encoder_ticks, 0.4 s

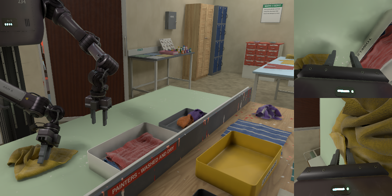R joints 33 9 -84 54 1 -81 39, 489 -139 32, 39 -59 -70, -39 58 -71, 21. L joints 49 13 -53 48 -78 -43 39, 540 120 131, -3 -1 -100, 93 37 -4, 46. Torso joints 944. Base. Camera 1314 -481 562, -60 74 -31, 78 63 0
2419,2153,1090,2660,2055,1126,2489,21,2607,2201,1443,2596,1165,1560,2489,46,944,0,0,2048

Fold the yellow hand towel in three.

2417,2143,1086,2647,2058,1129,2491,11,2607,2201,1443,2596,1165,1560,2489,46,944,0,0,2048
